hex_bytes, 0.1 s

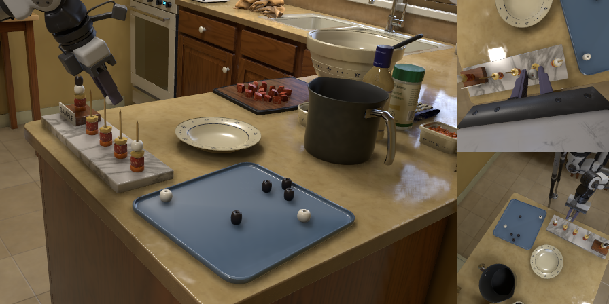R -197 315 927, 38 88 28, 60 0 -80, 21. Camera 466, 3 41 91, 100 -7 0

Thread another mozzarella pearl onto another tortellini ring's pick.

826800823800800800D30
